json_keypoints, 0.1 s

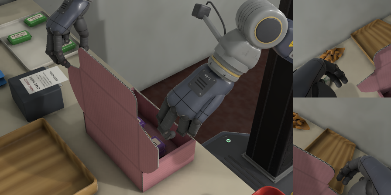R 619 -135 241, 1 18 -98, 100 0 1, 30, tips 15 25 125, 24 69 125, 6 70 125, -10 40 66, -21 39 59. L 587 199 273, 0 -19 -98, -100 -1 0, 30, tips 15 -25 124, 24 -69 125, 6 -70 125, -10 -40 66, -21 -39 60. Base. Camera 979 612 846, -45 -59 -67, -79 61 0
{"right": {"points": [617.5, -157.1, 359.3, 594.2, -135.3, 241.0, 644.1, -135.2, 241.7], "thumb": [14.9, 24.6, 124.6], "index": [24.1, 69.4, 124.9], "middle": [6.0, 69.7, 125.1], "ring": [-10.0, 40.2, 65.7], "little": [-21.1, 39.5, 59.4]}, "left": {"points": [587.6, 221.8, 390.4, 562.5, 198.5, 272.8, 612.3, 198.9, 272.6], "thumb": [15.1, -24.6, 124.5], "index": [23.6, -69.1, 125.3], "middle": [5.8, -69.8, 125.0], "ring": [-9.7, -40.3, 66.1], "little": [-21.4, -39.3, 59.7]}, "base": [0.0, 0.0, 0.000]}

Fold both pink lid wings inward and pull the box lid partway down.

{"right": {"points": [618.2, -157.6, 355.5, 594.5, -135.5, 237.3, 644.2, -135.4, 237.8], "thumb": [14.9, 24.8, 124.2], "index": [23.7, 68.9, 125.5], "middle": [5.9, 69.8, 125.2], "little": [-21.6, 39.4, 58.7]}, "left": {"points": [589.4, 217.9, 387.6, 564.4, 194.7, 269.9, 614.2, 195.1, 269.7], "thumb": [15.1, -24.5, 124.5], "index": [23.7, -68.7, 125.3], "middle": [5.8, -69.0, 125.2], "ring": [-9.8, -40.4, 65.3], "little": [-21.2, -39.3, 59.8]}, "base": [0.1, -0.1, 0.000]}
